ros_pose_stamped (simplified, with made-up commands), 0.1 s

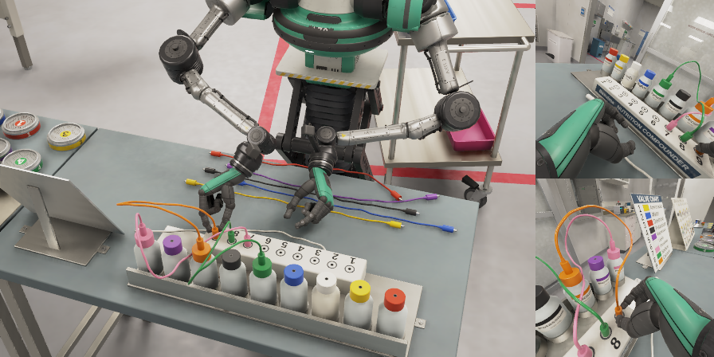R 609 -102 81, 60 18 -78, 34 -94 4, 4, tips 15 34 124, 15 61 126, 7 45 63, -10 43 56, -22 42 51. L 511 53 59, 70 -51 -50, -59 -81 0, 14, tips 15 -26 124, 15 -67 126, 6 -43 74, -10 -40 66, -21 -39 60. Base. Camera 1528 374 1072, -72 -27 -64, -33 94 -3
right_pose: {position: {x: 0.6094, y: -0.1021, z: 0.0809}, orientation: {x: -0.928, y: -0.168, z: -0.331, w: 0.040}}
right_gripper: {position: 0.0043}
right_thumb: {thumb_x: 0.0147, thumb_y: 0.0340, thumb_z: 0.1241}
right_index: {index_x: 0.0154, index_y: 0.0613, index_z: 0.1258}
right_middle: {middle_x: 0.0066, middle_y: 0.0452, middle_z: 0.0628}
right_ring: {ring_x: -0.0099, ring_y: 0.0431, ring_z: 0.0561}
right_little: {little_x: -0.0218, little_y: 0.0418, little_z: 0.0507}
left_pose: {position: {x: 0.5105, y: 0.0529, z: 0.0586}, orientation: {x: 0.823, y: -0.267, z: 0.477, w: 0.154}}
left_gripper: {position: 0.0138}
left_thumb: {thumb_x: 0.0146, thumb_y: -0.0264, thumb_z: 0.1245}
left_index: {index_x: 0.0154, index_y: -0.0672, index_z: 0.1256}
left_middle: {middle_x: 0.0064, middle_y: -0.0430, middle_z: 0.0737}
left_ring: {ring_x: -0.0097, ring_y: -0.0403, ring_z: 0.0658}
left_little: {little_x: -0.0211, little_y: -0.0392, little_z: 0.0598}
base: {forward: 0.0000, left: 0.0000, turn_left: 0.000}

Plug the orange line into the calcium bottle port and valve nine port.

right_pose: {position: {x: 0.5981, y: -0.1103, z: 0.0882}, orientation: {x: -0.930, y: -0.185, z: -0.315, w: 0.030}}
right_gripper: {position: 0.0116}
right_thumb: {thumb_x: 0.0148, thumb_y: 0.0270, thumb_z: 0.1241}
right_index: {index_x: 0.0144, index_y: 0.0673, index_z: 0.1248}
right_middle: {middle_x: 0.0066, middle_y: 0.0452, middle_z: 0.0648}
right_ring: {ring_x: -0.0099, ring_y: 0.0421, ring_z: 0.0581}
right_little: {little_x: -0.0218, little_y: 0.0408, little_z: 0.0518}
left_pose: {position: {x: 0.5114, y: 0.0531, z: 0.0597}, orientation: {x: 0.828, y: -0.283, z: 0.462, w: 0.143}}
left_gripper: {position: 0.0137}
left_thumb: {thumb_x: 0.0143, thumb_y: -0.0257, thumb_z: 0.1237}
left_index: {index_x: 0.0153, index_y: -0.0669, index_z: 0.1256}
left_middle: {middle_x: 0.0063, middle_y: -0.0431, middle_z: 0.0739}
left_ring: {ring_x: -0.0098, ring_y: -0.0404, ring_z: 0.0656}
left_little: {little_x: -0.0217, little_y: -0.0391, little_z: 0.0592}
base: {forward: 0.0001, left: 0.0000, turn_left: 0.000}
